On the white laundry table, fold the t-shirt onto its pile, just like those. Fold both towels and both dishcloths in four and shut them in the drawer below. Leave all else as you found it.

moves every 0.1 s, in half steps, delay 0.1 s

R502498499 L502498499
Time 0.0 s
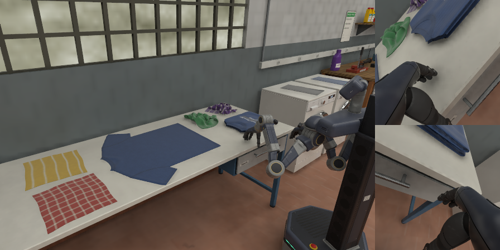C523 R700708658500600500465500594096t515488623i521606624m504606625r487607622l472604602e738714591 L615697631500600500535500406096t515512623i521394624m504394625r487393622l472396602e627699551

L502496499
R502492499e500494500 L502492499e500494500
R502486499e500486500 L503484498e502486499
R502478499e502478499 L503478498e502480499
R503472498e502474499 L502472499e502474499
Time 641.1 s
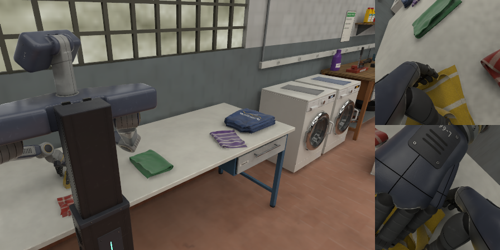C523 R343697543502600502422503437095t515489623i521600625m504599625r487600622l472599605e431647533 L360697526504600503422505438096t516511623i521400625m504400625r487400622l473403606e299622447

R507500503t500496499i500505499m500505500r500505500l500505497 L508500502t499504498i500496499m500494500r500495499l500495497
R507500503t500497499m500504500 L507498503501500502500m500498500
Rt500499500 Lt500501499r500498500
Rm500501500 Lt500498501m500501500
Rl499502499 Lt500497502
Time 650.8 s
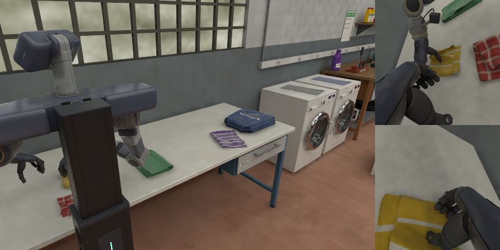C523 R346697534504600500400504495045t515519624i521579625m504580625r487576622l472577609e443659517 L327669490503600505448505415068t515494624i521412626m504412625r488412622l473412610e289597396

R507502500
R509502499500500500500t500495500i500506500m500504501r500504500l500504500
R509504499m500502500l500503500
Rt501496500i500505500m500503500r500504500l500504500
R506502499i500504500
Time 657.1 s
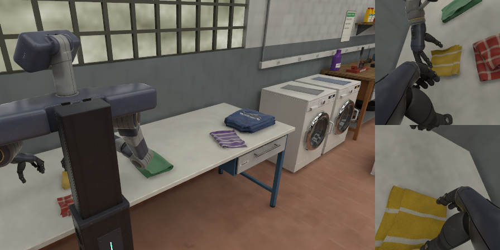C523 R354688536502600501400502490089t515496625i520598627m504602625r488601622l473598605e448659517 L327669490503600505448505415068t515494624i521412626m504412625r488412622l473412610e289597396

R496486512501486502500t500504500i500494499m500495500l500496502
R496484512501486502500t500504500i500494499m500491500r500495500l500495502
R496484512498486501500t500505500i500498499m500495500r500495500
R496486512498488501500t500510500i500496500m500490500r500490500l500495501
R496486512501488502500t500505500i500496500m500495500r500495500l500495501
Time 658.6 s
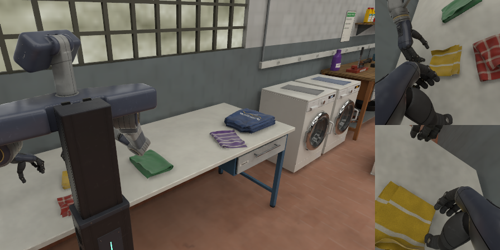C523 R350680543500600500406500465049t515515625i521580626m504580625r488581622l473582609e443650530 L327669490503600505448505415068t515494624i521412626m504412625r488412622l473412610e289597396

R502534485501494497500t501509499i500495500m500497500
R503534486501494497500t500500501i500499500m500499500r500498500l500499500
R503536486501494497500t500501500i500499500m500499500r500497500l500496500
R503532486502494499500t500510498i500493499m500496499
R502524492t500501500i500497500m500496500
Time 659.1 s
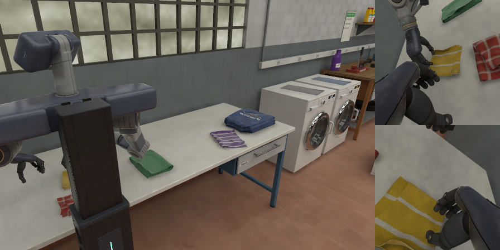C523 R351690539503600501409503459040t515521625i521575625m504577625r488576622l473578609e443653527 L327669490503600505448505415068t515494624i521412626m504412625r488412622l473412610e289597396

R503518498t500507499i500497500m500498500
R503516501t500495501i500502501m500499501
R503516501
R502516499
R502514499
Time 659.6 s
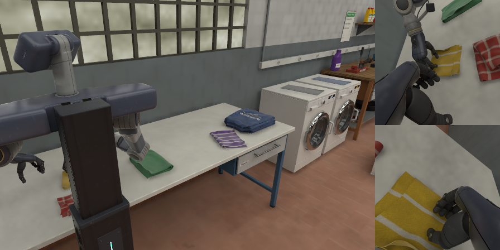C523 R351696539503600502409503458034t515524624i521572626m504573625r488574622l473575609e443654525 L327669490503600505448505415068t515494624i521412626m504412625r488412622l473412610e289597396

Rt500499500
Rt500496500i500503500m500503500r500502500l500503500
R505502501i500504500m500504500
R507502503t500495500i500507500m500507500r500504500l500505500e504496507
R508502502i500507500m500507500
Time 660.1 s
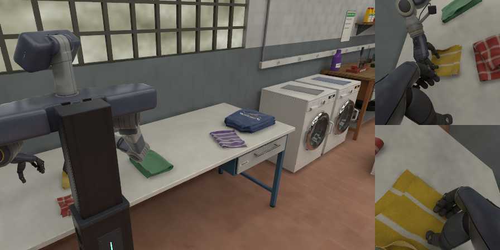C523 R351698539502600502409503458039t515519624i521573625m504574625r488575622l473577609e443655524 L327669490503600505448505415068t515494624i521412626m504412625r488412622l473412610e289597396

R508502502t500495500i500509499m500508500r500505500l500505500
R507502500498500501500m500507500
R507502500t500495500i500508499m500508500r500505500l500505500
R507500500t500496500i500506500l500503500
R507500500t500492500i501507500m499508500r500505500l500504500
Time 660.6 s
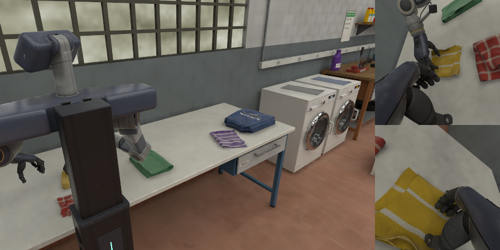C523 R353698540502600501409502458053t515515624i521583624m504582624r488581622l473584609e445655524 L327669490503600505448505415068t515494624i521412626m504412625r488412622l473412610e289597396

R507500500500500500500t500492500m499507501
R508500502t500490500i500507501m500508501r500505500
R508502502t500491500i500502501l500501500
R508502502498500501500t500491499m500507500r500504500l500503499
Rt500492499i500498500m500506500l500503499
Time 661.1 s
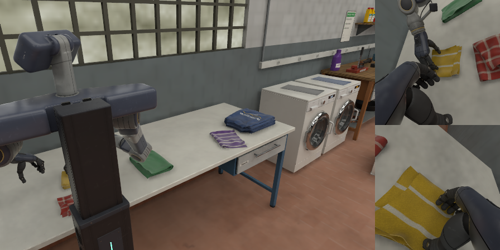C523 R354698540502600501409502458071t515505624i521593625m504590625r488588622l472588609e446655524 L327669490503600505448505415068t515494624i521412626m504412625r488412622l473412610e289597396

R505502501t501492499i500501500m500507500r500504500l500505498
R507502500501500502500l500503499
R507502500t501495500i499504500m500508500r500504500l500504499
R507500500t500500501r500503500
R505500501i499504500m500507500r500504500l500504498
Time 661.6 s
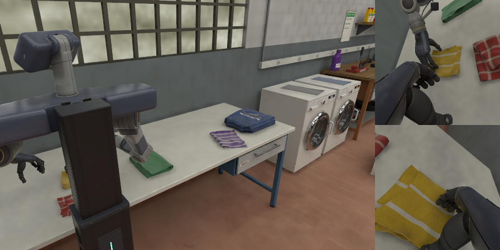C523 R355698541500600501409500458086t516495623i521594625m504597625r488593622l472594607e447656522 L327669490503600505448505415068t515494624i521412626m504412625r488412622l473412610e289597396

R505502501498500501500i500503500
R507502503t500499500i500505500m501505500r500504500l500505498
R508500502m501503500
R507500500t500497500i500504499m501503500r500504500l499505498
R504500500i500503499
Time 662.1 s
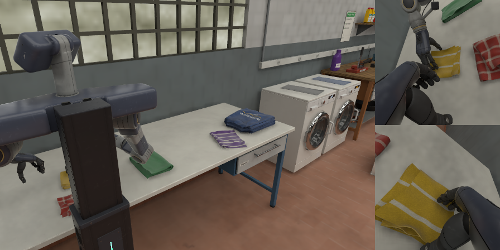C523 R357698541499600500409499458093t515495624i521601625m504605625r488599622l473598606e448656522 L327669490503600505448505415068t515494624i521412626m504412625r488412622l473412610e289597396

R505500501500500500500t500496499i501504498m500502500r500504500l499504498
R507500500i500502499
R507500500i500500501
Rt500499500m500499500
Ri500498501m500497501
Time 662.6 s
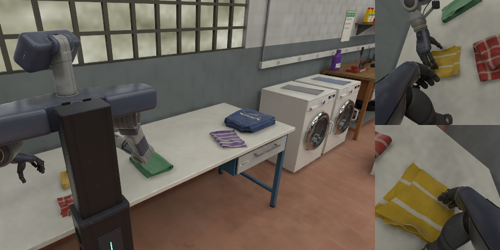C523 R358698542499600500409499458096t515490623i521605624m504608625r487604622l472603603e449657521 L327669490503600505448505415068t515494624i521412626m504412625r488412622l473412610e289597396

Rm500496501
hold
Rm500496501
Rm500496501
hold
Rm500496500
R502498499
R502494499m499496500
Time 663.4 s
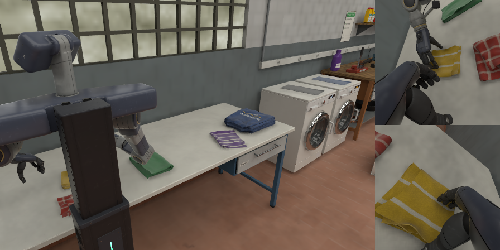C523 R358698542499600500409499458096t515490624i521604625m504605625r487604622l472603603e449657521 L327669490503600505448505415068t515494624i521412626m504412625r488412622l473412610e289597396

R502488499
R502484499m499500500
R502484499m500502500
R500484500
R502484499m501502500
